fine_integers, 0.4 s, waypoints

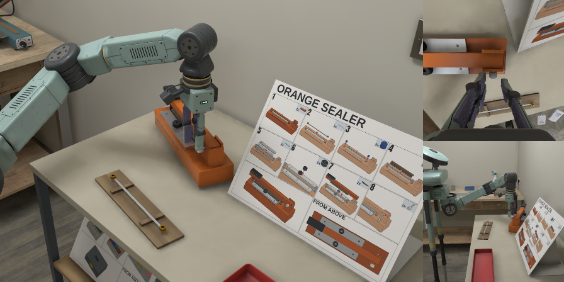R 676 -242 969, 1 0 -100, -39 -92 0, 30. Base. Camera -86 -970 1630, 63 56 -53, 68 -73 3
67644,-24206,96926,30770,-6272,85,3045,0,0,0

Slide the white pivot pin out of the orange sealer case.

67662,-24113,94973,30762,-6265,75,3044,-57,2,1
